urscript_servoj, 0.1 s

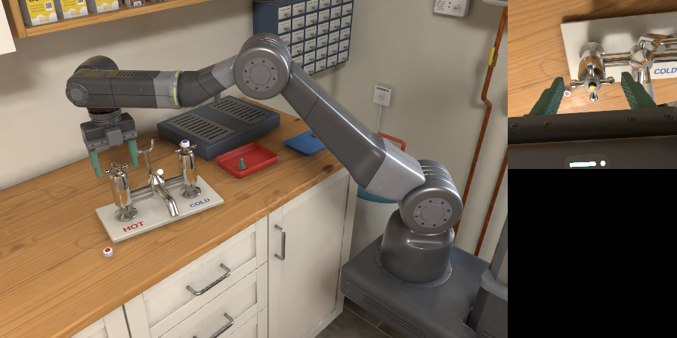R joints -40 58 33 0 90 51, 639 398 156, 0 0 -100, -19 -98 0, 77. Torso joints 484. Camera -264 785 708, 63 -58 -52, -68 -73 -2
servoj([-0.6946, 1.0121, 0.5690, -0.0023, 1.5621, 0.8849])
rq_move(77)
set_torso([0.484])

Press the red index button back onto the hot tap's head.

servoj([-0.6944, 1.0080, 0.5470, -0.0026, 1.5884, 0.8840])
